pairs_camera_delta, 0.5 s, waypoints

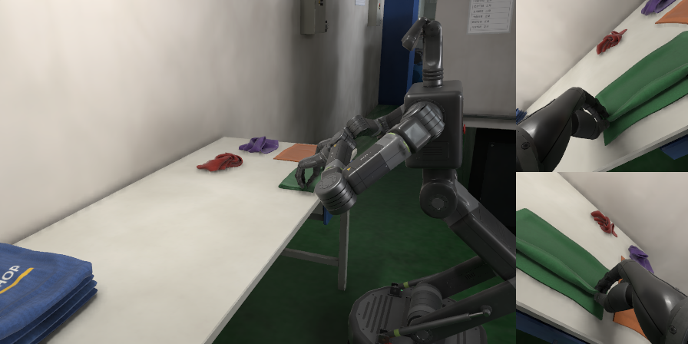R 272 -30 1802, -14 91 40, -90 -28 32, 0, tips 16 39 124, 21 54 127, 7 53 126, -13 52 122, -28 53 110. L 181 43 1604, -14 91 39, 90 28 -33, 0, tips 16 -41 124, 22 -56 126, 4 -55 126, -13 -52 122, -28 -53 109. Base. Camera 1405, -3 -94 -33

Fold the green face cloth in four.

R: position x=+5 y=-1 z=-2 rotation rx=-2.7 ry=+2.2 rz=-5.8 grip=+24 thumb thumb_x=+0 thumb_y=-11 thumb_z=+0 index index_x=-1 index_y=+12 index_z=-1 middle middle_x=-2 middle_y=+13 middle_z=-1 ring ring_x=+1 ring_y=+14 ring_z=+0 little little_x=+1 little_y=+15 little_z=-1 | L: position x=+5 y=-1 z=-3 rotation rx=-2.2 ry=+2.1 rz=-5.6 grip=+24 thumb thumb_x=+0 thumb_y=+14 thumb_z=+1 index index_x=+0 index_y=-10 index_z=-1 middle middle_x=+0 middle_y=-11 middle_z=-1 ring ring_x=+0 ring_y=-14 ring_z=+0 little little_x=+0 little_y=-15 little_z=+0 | base forward=+0 left=+0 turn_left=+0.0
